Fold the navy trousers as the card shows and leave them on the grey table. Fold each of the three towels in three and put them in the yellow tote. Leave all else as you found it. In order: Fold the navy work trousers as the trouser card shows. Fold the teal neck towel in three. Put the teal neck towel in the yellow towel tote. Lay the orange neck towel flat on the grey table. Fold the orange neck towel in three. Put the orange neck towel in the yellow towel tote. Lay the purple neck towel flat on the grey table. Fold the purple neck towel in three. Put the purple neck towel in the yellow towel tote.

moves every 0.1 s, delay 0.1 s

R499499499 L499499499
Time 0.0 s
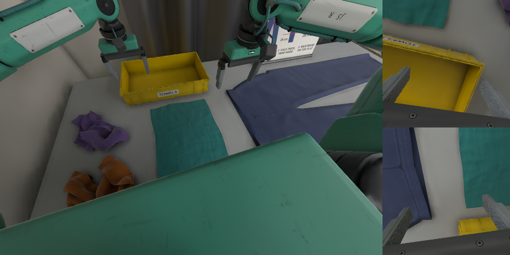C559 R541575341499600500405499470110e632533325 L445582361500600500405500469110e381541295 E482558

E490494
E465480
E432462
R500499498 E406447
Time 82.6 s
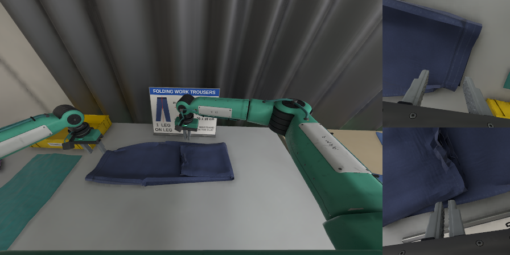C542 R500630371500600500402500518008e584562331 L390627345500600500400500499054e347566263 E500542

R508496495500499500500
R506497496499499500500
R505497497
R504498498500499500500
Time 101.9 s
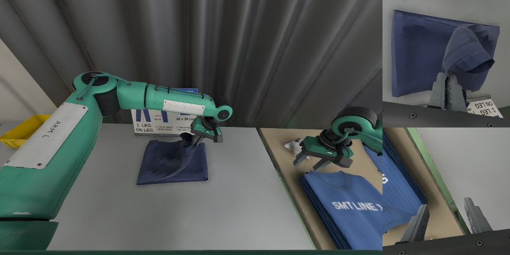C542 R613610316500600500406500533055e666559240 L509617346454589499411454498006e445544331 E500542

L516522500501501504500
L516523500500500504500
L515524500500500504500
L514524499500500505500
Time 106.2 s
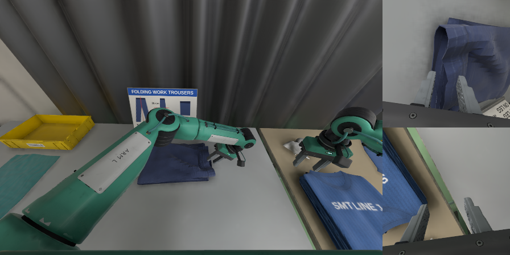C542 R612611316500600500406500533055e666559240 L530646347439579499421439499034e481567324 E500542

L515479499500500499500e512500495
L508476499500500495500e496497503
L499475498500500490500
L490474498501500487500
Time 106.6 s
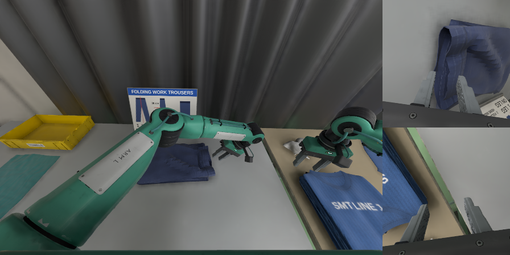C542 R612610316499600500406499533055e665559241 L535637347443582499418443499034e478564325 E500542

L486474496500500485500
L483476495500500485500
L482479495500500486500
L481484495500499486500
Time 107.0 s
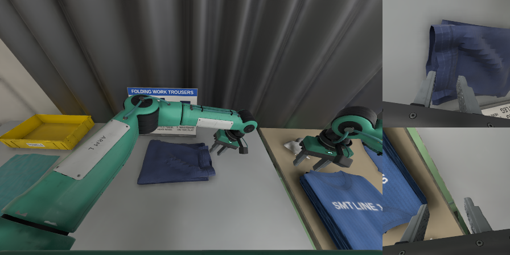C542 R612610316500600500406500533055e666559240 L529627346462592500408462499034e458557331 E500542

L480489495500499486500e453494505
L477492495500500486500
L475492495499500486500
L473494495499500487500
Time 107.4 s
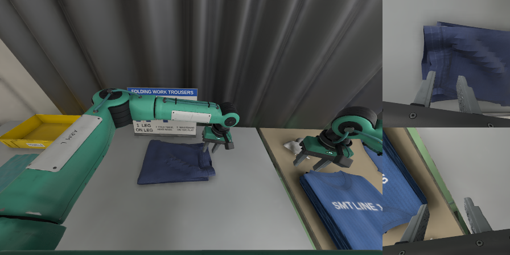C542 R613610316499600500406499533055e666559240 L521622344482598500402482499034e436556332 E500542

L474496495500500488500
L480498496500500491500
L487498497500500494500
L494499498500500497500
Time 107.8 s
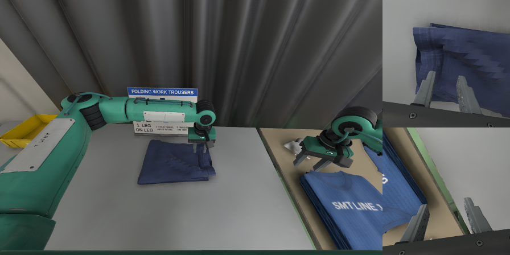C542 R613610316500600500406500533055e666559240 L512621343498600500400498499034e420558330 E500542

hold
hold
hold
L498499499
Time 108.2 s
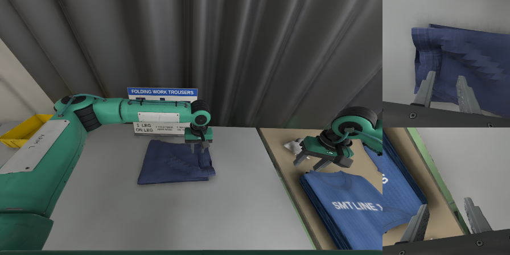C542 R613610316500600500406500533055e666559240 L511621342500600500400500499034e419558330 E500542

hold
L498499500
L498499500
hold
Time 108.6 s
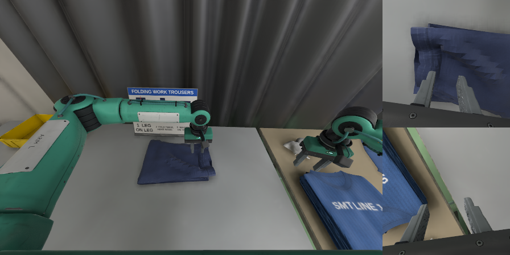C542 R613610316500600500406500533055e666559240 L510621343500600500400500499034e419558330 E500542

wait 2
L499500499500502500500
L499500498500504500503
L499500498500506500500
L499500498500509500503
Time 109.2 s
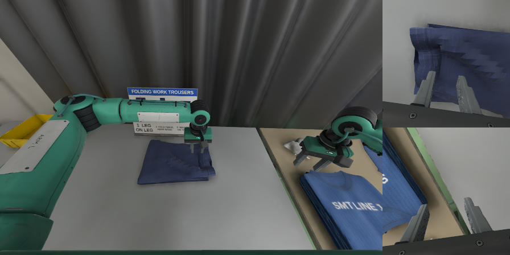C542 R613610316500600500406500533055e666559240 L510621342499600500400499503037e419558330 E500542

L500501498500513500500
L500502497500516499503
L499504497500517499500e501501501
L499504497500517500503
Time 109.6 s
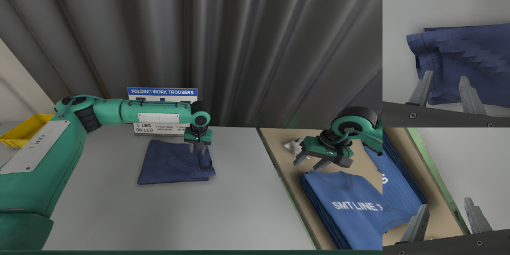C542 R613610316500600500406500533055e666559240 L510622342500600500403500523042e418559330 E500542

L500505497500518500500
L500506497500518500503
L499506497500517500500
L499506497500517500503
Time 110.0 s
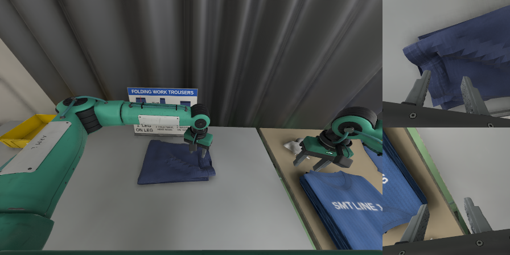C542 R613610316500600500406500533055e666559240 L511625341500600500414500550048e419560330 E500542

L499507497501518500500
L500508497501518499503
L500508497500518499500e501502500
L499508497500517500503
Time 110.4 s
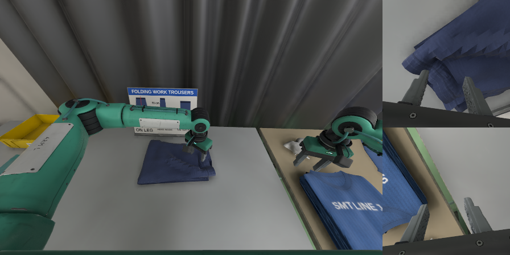C542 R613610316500600500406500533055e666558240 L511628340500600500428500569054e419562330 E500542

L499508498500517500500
L499510497500518500503
L499509498500518500500
L500509498500518500500
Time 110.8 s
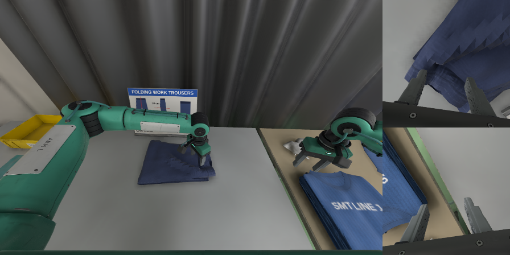C542 R613611316500600500406500533055e666559240 L511633339500600500449500586060e419565330 E500542

L500509497500517500500
L499510497500517500500
L499511497500518500500
L499511497501518499503
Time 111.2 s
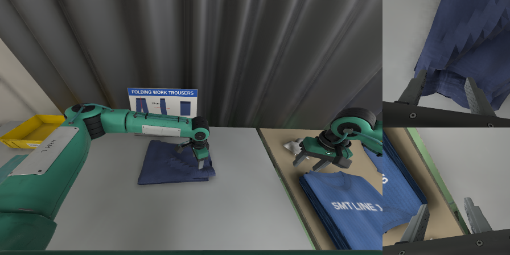C542 R613611316500600500406500533055e666559240 L511638339500600500473500596060e420567330 E500542

L499513498501517499500
L499515498500515500500e502505500
L500519498500509500500e506506501
L500520499500503500500e504510500
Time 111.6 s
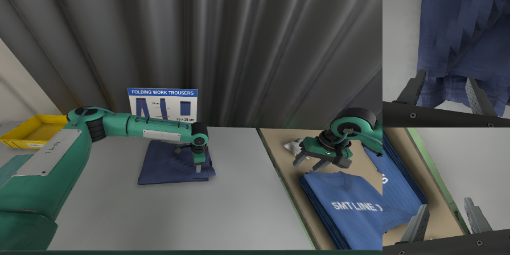C542 R613611316500600500406500533055e666559240 L511644338500600500497500600063e421570330 E500542

L499517499500501500500
L498512499
L499506499
hold
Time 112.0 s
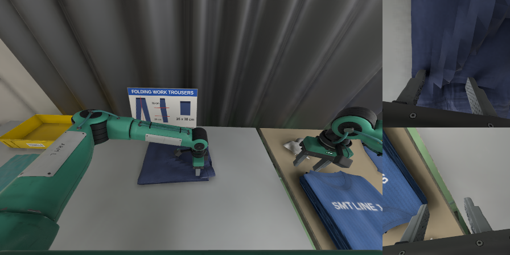C542 R613610316500600500406500533055e666559240 L511651338500600500499500600063e421573330 E500542

L499499499500500500497
L499499499
hold
hold
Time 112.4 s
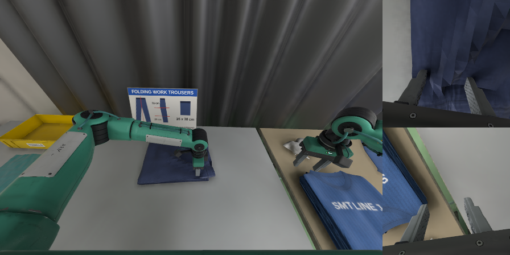C542 R613610316500600500406500533055e666559240 L511651338500600500499500600060e421573330 E500542

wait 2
L499499499500500500503
L500499499
L500499500501500500497
hold
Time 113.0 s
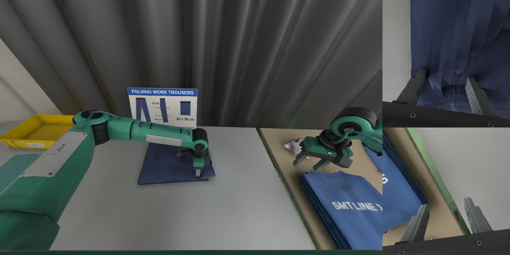C542 R613610316500600500406500533055e666559240 L511651338500600500499500600062e422572330 E500542

hold
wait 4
L499500499500500499503
hold
L499500499
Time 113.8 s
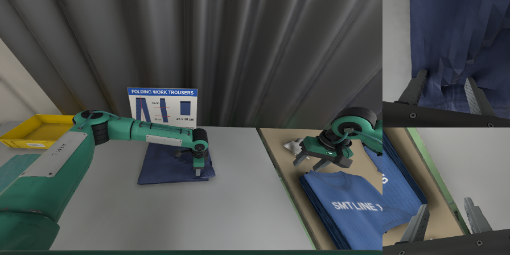C542 R613610316500600500406500533055e666559240 L511651338500600500499500600063e421573330 E500542

L500501499500500500497
hold
L499501499
L499501499
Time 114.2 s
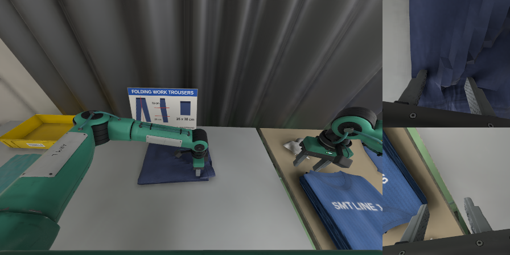C542 R613610316500600500406500533055e666559240 L511652338500600500499500600060e421573330 E500542

L499501499
L499501499
L499501499
L499501499500500500503
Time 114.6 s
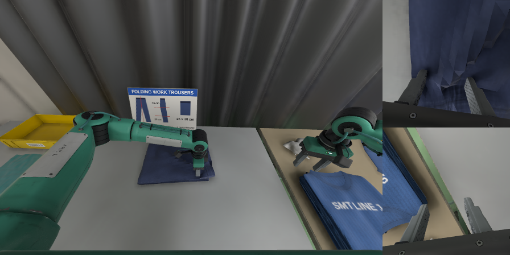C542 R613610316500600500406500533055e666559240 L511652338500600500499500600060e422574330 E500542

L499501499
L499502499
L499502499500500500497
hold
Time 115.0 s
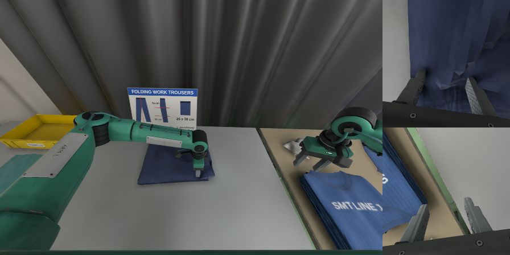C542 R613610316500600500406500533055e666559240 L511653338500600500499500600063e422574330 E500542

L499501499
hold
hold
hold
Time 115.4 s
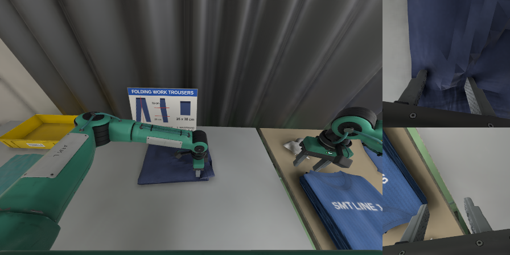C542 R613610316500600500406500533055e666559240 L511653338500600500499500600060e422574330 E500542

L499500499500500500503
hold
hold
L499500499500500500497
hold
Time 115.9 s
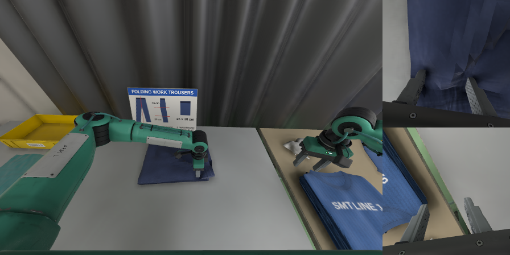C542 R613610316500600500406500533055e666559240 L511654338500600500499500600060e422574330 E500542

hold
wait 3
L499500499500499500503
hold
L499500499500500500500
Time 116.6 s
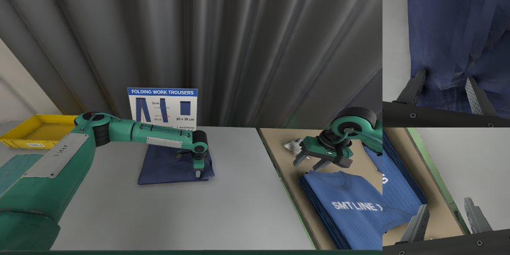C542 R613610316500600500406500533055e666559240 L511654338500600500498500600063e422574330 E500542

L499500499500500500497
hold
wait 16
L499500499500500500504
L499500498
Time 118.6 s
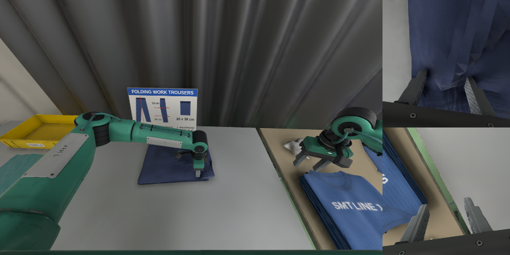C542 R613610316500600500406500533055e666559240 L511654338500600500498500600060e422574330 E500542

L499501497500500500508
L499501497
L500500497500500500504
L499500497
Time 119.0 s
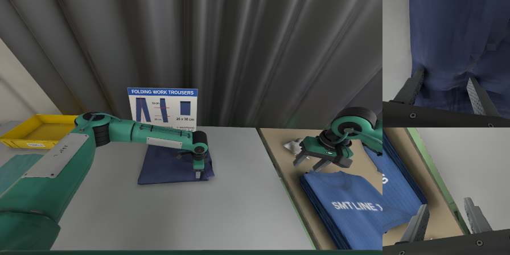C542 R613610316500600500406500533055e666559240 L511654337500600500498500600072e422574330 E500542

L499501497500500500504
hold
L499500497500500500504
L499500497
